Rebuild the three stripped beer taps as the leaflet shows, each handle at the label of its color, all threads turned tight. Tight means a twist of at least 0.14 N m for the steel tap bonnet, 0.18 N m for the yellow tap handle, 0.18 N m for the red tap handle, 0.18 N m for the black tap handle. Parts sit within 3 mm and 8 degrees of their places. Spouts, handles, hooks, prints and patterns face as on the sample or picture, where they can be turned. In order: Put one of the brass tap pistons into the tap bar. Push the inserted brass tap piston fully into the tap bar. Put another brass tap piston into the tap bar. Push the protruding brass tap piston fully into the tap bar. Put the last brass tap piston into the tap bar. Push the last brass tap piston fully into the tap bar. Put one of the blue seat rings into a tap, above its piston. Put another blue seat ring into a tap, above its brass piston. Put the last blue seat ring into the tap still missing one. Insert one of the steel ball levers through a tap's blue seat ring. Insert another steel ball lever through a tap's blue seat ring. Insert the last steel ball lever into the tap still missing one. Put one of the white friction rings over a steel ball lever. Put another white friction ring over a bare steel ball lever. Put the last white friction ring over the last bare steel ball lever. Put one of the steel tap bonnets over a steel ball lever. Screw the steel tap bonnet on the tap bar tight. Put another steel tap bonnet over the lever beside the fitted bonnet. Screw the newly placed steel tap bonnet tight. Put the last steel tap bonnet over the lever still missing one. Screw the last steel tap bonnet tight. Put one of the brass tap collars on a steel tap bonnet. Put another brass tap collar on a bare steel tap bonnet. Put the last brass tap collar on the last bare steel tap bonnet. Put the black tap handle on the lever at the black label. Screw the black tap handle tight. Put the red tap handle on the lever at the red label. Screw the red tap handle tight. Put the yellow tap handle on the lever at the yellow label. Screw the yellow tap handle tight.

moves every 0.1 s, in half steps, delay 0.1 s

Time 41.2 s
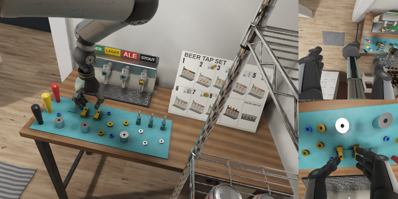C542 R453652404500600500401500516038t500471645i523527646m500527647r477527647e496533363 L357535439499600499599501483126t500576645i523426647m500426647r477426647e302454385

R469528486
R484524492
R495514497
hold
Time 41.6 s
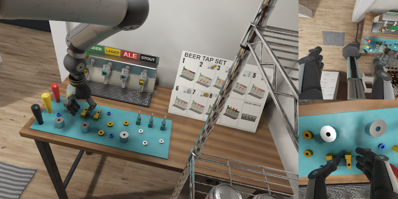C542 R447659401500600500401500516038t500471645i523527646m500527647r477527647e492538366 L357535439499600499599501483126t500576645i523426647m500426647r477426647e302453385

hold
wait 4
R501498498
hold
hold
